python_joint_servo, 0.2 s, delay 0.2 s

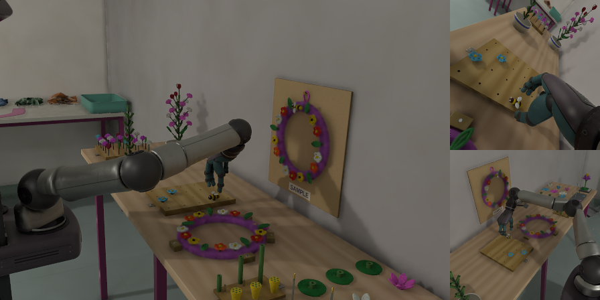R joints 54 72 92 67 -39 86 -71, 584 -73 72, 0 0 -100, 6 100 0, 45, tips 15 17 125, 24 77 126, 6 77 125, -10 40 66, -21 40 59. Torso joints 467. Base. Camera -92 -1206 557, 51 82 -26, 85 -52 3
arm.servo_j([0.949, 1.261, 1.600, 1.169, -0.683, 1.504, -1.241])
arm.gripper.move(0.045)
arm.move_thumb(0.015, 0.017, 0.125)
arm.move_index(0.024, 0.077, 0.126)
arm.move_middle(0.006, 0.077, 0.125)
arm.move_ring(-0.010, 0.040, 0.066)
arm.move_little(-0.021, 0.040, 0.059)
torso.move(0.467)
base.move(0.000, 0.000, 0.000)

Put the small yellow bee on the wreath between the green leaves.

arm.servo_j([0.960, 1.307, 1.577, 1.222, -0.714, 1.452, -1.253])
arm.gripper.move(0.033)
arm.move_thumb(0.015, 0.024, 0.125)
arm.move_index(0.024, 0.071, 0.126)
arm.move_middle(0.006, 0.072, 0.126)
